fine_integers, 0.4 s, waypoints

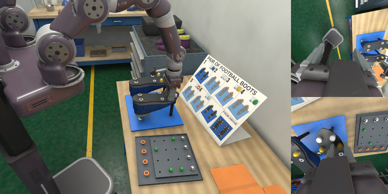R 464 -354 178, 1 0 -100, -57 -82 0, 29. L 371 137 391, 0 0 -100, 57 -82 0, 94. Base. Camera -140 -749 724, 58 53 -62, 69 -72 3
46424,-35369,17778,29940,-9445,96,2927,37104,13708,39093,-29968,-9406,6,9400,0,0,0

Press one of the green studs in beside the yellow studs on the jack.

46424,-35369,18178,29996,-9355,69,2927,37017,13676,39083,-29960,-9387,-32,9400,-30,18,0
